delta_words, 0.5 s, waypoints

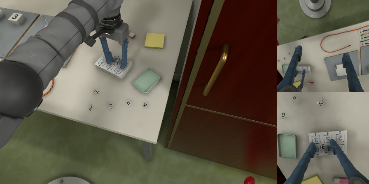R -117 539 429, -6 99 -11, -89 0 46, 44. L -411 345 300, 0 100 0, -74 0 67, 124. Camera 582, -6 87 48, 100 7 0

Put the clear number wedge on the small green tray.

R right 2 up 6 tipaway 0 close 44
